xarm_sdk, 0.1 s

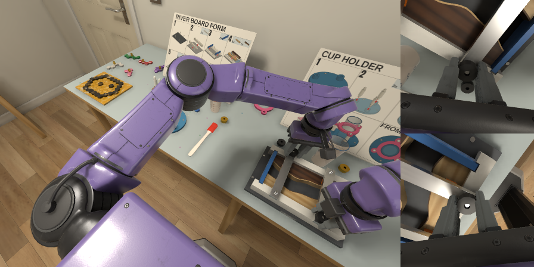R 377 -159 65, 0 1 -100, -79 -62 0, 27. L 537 -40 65, 0 0 -100, -37 93 0, 28. Base. Head 34 52. Camera 112 43 546, 51 35 -78, 56 -83 0
right.set_servo_cartesian([377.2, -158.8, 64.7, -179.8, 0.5, -51.9])
right.set_gripper_position(245)
left.set_servo_cartesian([537.4, -40.0, 65.1, 179.9, 0.3, -158.1])
left.set_gripper_position(257)
base.move(0.0, 0.0, 0.0)
head.move(34.4, 51.5)

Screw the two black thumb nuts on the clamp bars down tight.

right.set_servo_cartesian([377.7, -159.8, 64.6, -179.8, 0.5, -53.4])
right.set_gripper_position(344)
left.set_servo_cartesian([537.6, -40.0, 65.0, 179.9, 0.3, -159.0])
left.set_gripper_position(356)
